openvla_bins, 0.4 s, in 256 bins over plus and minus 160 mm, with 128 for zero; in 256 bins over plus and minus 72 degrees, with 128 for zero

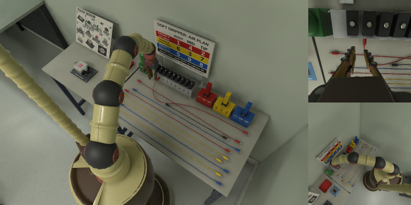R -7 -186 1523, 9 52 85, 84 41 -34, 27. Base. Camera 2135, -9 -52 -85

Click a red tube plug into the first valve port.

96 124 133 123 99 80 53 128 128 128
